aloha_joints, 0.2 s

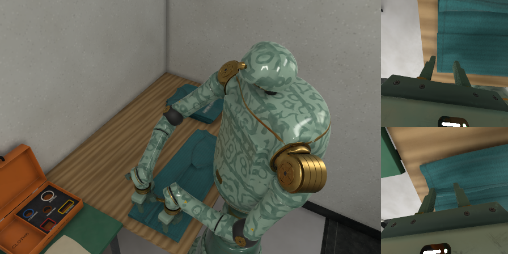R joints 45 20 -78 73 75 -87 -59, 417 -113 58, 0 0 -100, -65 -76 1, 42. L joints 16 1 -51 82 43 -107 31, 332 6 56, 7 0 -100, -81 -59 -6, 42. Torso joints 503. Base. Camera 498 663 1203, -24 -71 -66, -96 27 6
[0.284, 0.016, -0.890, 1.440, 0.748, -1.870, 0.532, 0.38, 0.791, 0.346, -1.366, 1.275, 1.308, -1.520, -1.032, 0.38, 0.503, 0.000, 0.000, 0.000]

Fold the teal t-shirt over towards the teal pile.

[0.275, 0.014, -0.867, 1.431, 0.773, -1.891, 0.606, 0.38, 0.804, 0.306, -1.353, 1.185, 1.312, -1.497, -1.066, 0.38, 0.503, 0.000, 0.000, -0.001]
